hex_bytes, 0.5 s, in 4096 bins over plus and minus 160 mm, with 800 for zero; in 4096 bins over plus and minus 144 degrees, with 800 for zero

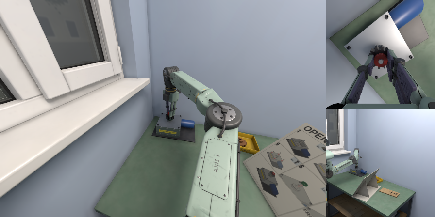R 45 391 605, 1 100 0, 66 -1 -75, 28. Base. Camera 537, 0 51 86, 100 0 0

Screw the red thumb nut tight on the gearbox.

7FD8097F67FE7FAB50FFE800800800
